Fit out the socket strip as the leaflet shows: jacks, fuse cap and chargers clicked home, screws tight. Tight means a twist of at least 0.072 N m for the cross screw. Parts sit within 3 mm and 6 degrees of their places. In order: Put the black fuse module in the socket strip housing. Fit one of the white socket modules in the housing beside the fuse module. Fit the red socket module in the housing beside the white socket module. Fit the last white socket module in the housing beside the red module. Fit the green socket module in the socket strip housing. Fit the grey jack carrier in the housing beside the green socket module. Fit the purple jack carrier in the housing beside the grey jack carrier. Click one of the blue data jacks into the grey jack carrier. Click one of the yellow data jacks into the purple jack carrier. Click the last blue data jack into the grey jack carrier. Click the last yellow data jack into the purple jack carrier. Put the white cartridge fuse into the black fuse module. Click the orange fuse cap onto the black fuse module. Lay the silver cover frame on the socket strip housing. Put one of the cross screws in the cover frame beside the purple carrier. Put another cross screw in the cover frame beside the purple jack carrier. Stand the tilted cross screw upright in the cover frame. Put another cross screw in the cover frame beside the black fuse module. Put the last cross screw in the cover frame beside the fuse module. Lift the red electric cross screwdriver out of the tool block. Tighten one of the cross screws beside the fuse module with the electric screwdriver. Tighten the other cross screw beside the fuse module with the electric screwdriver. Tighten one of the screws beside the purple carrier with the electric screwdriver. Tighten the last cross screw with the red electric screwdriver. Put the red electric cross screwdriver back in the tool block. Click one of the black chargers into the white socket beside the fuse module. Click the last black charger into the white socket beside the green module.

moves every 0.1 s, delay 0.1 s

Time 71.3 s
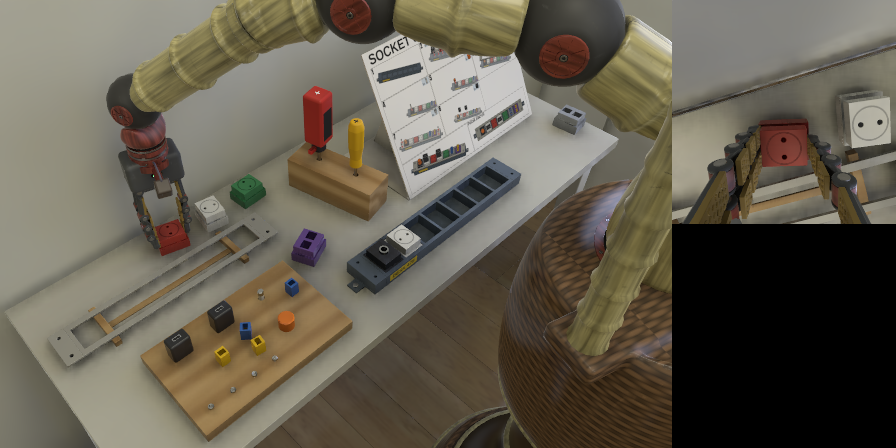C546 R426710449500600500588500548047e511584421

R507474499500502500500
R518465499500506500500
R532463498500510500500
R543469498500513500500
R550478498499515499500
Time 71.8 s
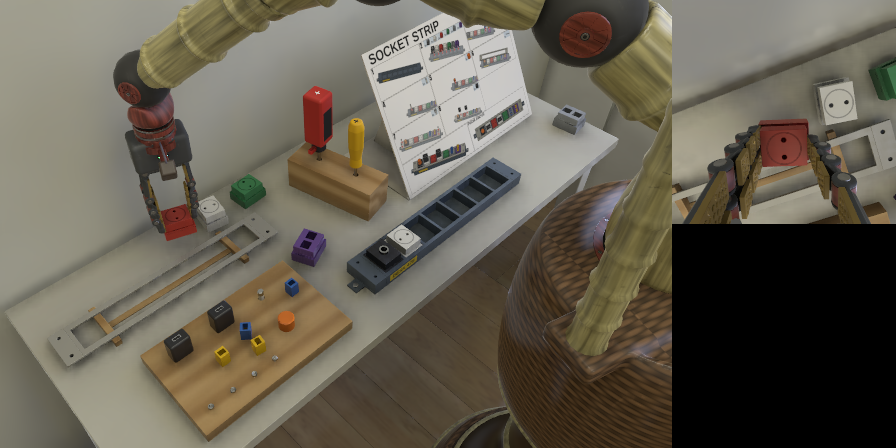C546 R435696448498600501592501538047e520563420

R553487497499517499500
R553492497499517499500
R555495497499517498500
R555497497500518498500
R555498497500518499500
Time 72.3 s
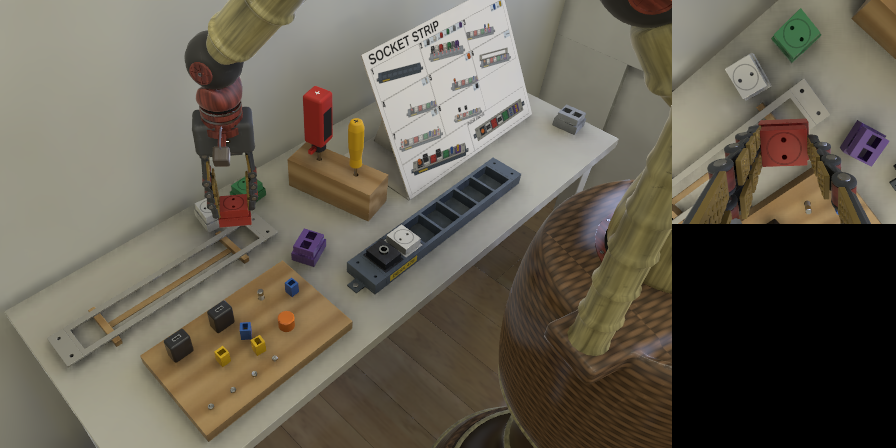C546 R464691447499600500600501508047e535546419

R555499497500517499500
R555498498499517499500
R555498498499517499500
R555498498500517500500
R555499498500518499500
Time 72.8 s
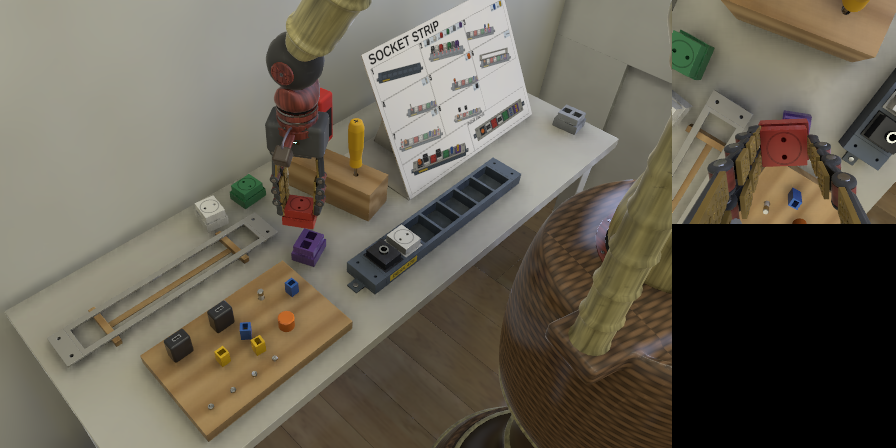C546 R490691446499600500598501478047e546537420

R555498498500518499500
R555498499500517499500
R555498501500517499500
R554499502500517499500
R551499505500516499500e519492508
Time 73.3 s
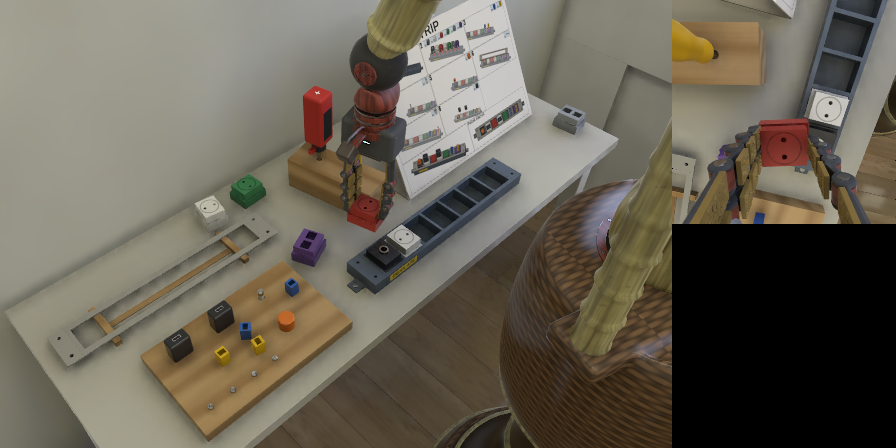C546 R520691446499600500585501448047e561529421

R546500508500514499500
R537506512500512499500
R528515514500509499500
R516519510500505499500
R507520505501502500500
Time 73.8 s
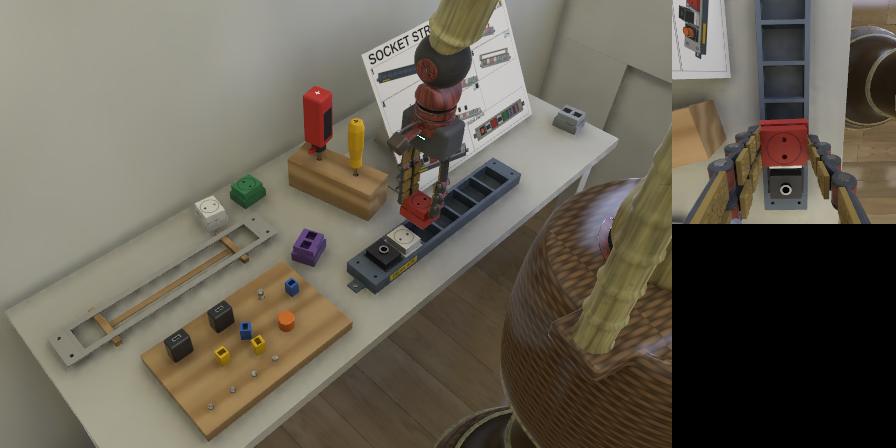C546 R542695451500600499569499428047e568529429

R502512501
hold
hold
hold
R501499500
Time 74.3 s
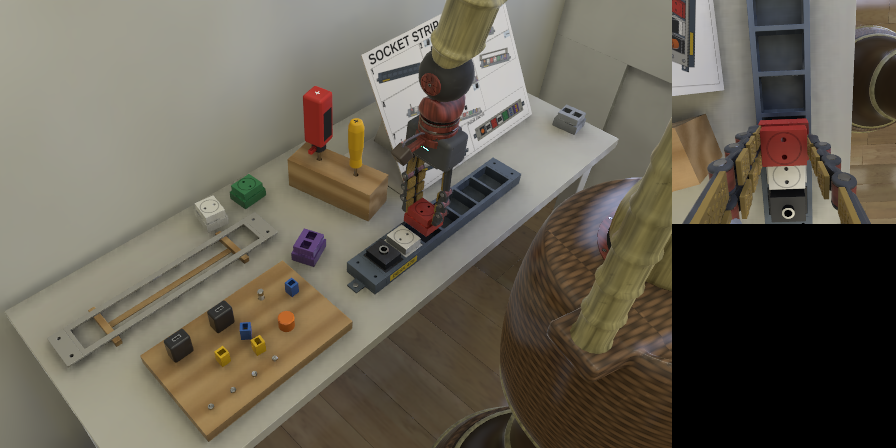C546 R543700452500600500568500427047e567531430

R501501499
R501503498
R501504499
R501504499
R502504499
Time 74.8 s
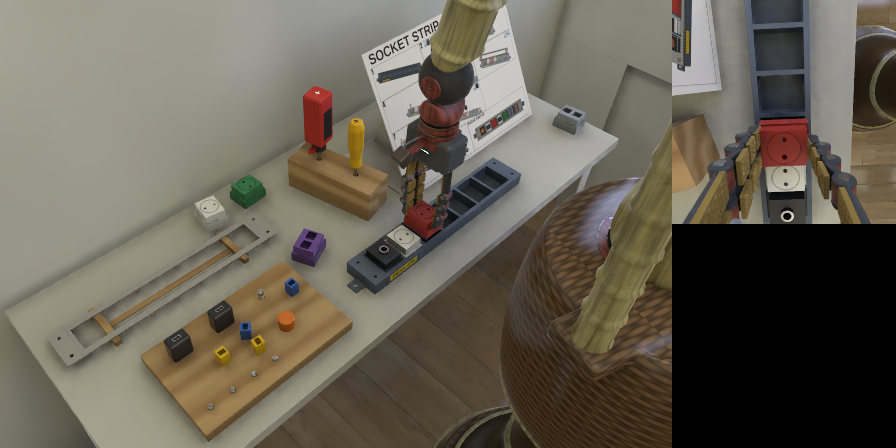C546 R543702452500600500568500427047e565533432

R502504500
R501504500
R501505499
R502505499
R502504499
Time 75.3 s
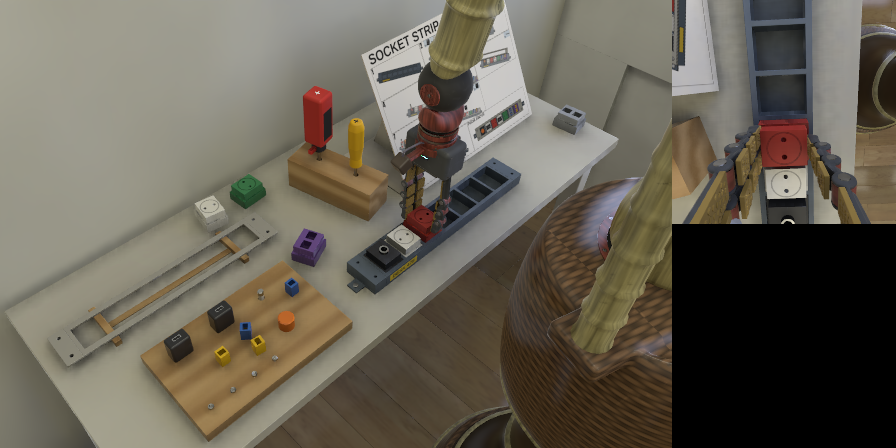C546 R543705452500600500569500427047e564535433

R502504499
R501504499
R501504499
R502504499
R502504499
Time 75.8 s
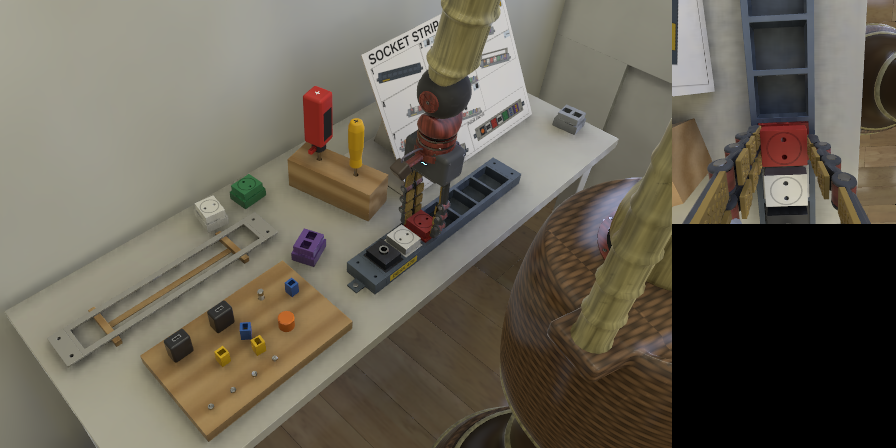C546 R543708452500600500569500427047e562538434

R502503499
R501498500
R502498499
hold
hold
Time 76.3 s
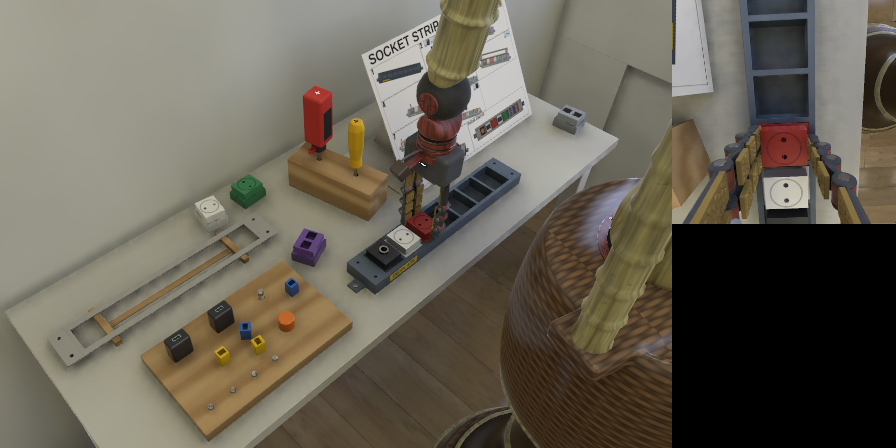C546 R543708452500600500568500427047e562538435

hold
hold
R501499499500500500519
R502499499
hold
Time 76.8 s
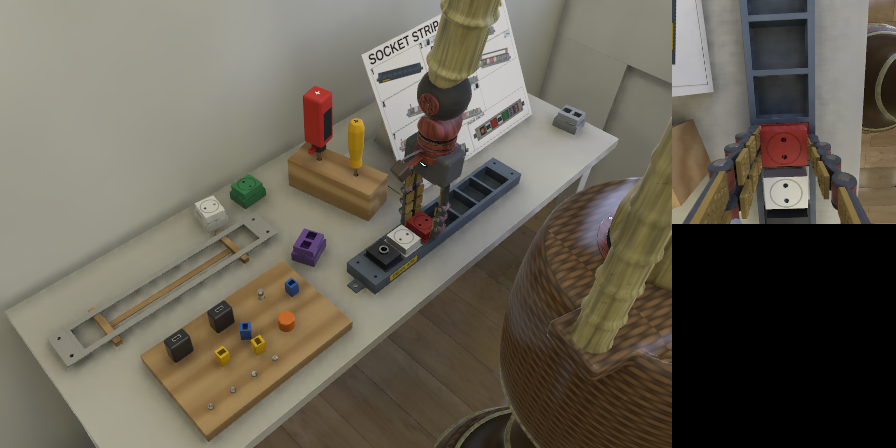C546 R543708452500600500569501427047e562538434

hold
hold
hold
hold
hold
